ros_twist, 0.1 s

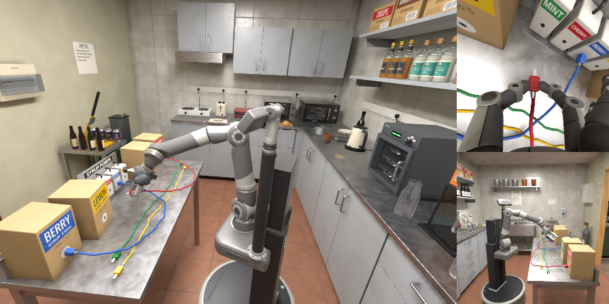R 612 201 104, 53 10 -84, 62 -72 31, 14, tips 0 -18 174, 30 126 155, 0 20 177, -30 126 155. Base. Camera -214 890 736, 37 -85 -37, -91 -41 4

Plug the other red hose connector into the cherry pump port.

twist: {linear: {x: 0.188, y: -0.052, z: -0.065}, angular: {x: 0.07, y: -0.34, z: -0.62}}
gripper: {position: 0.000}
thumb: {thumb_x: 0.000, thumb_y: 0.000, thumb_z: 0.000}
index: {index_x: 0.000, index_y: 0.000, index_z: 0.000}
middle: {middle_x: 0.000, middle_y: 0.000, middle_z: 0.000}
ring: {ring_x: 0.000, ring_y: 0.000, ring_z: 0.000}
cmd_vel: {linear: {x: 0.000, y: 0.000}, angular: {z: 0.00}}
